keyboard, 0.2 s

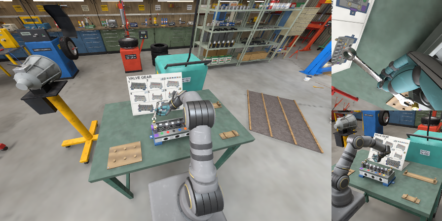R -63 524 536, -99 12 8, 11 99 -11, 0, tips 12 32 105, 19 44 105, 5 45 105. Base. Camera 652, 0 70 72, 100 0 0

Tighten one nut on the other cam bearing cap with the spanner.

> d16 r19 e2
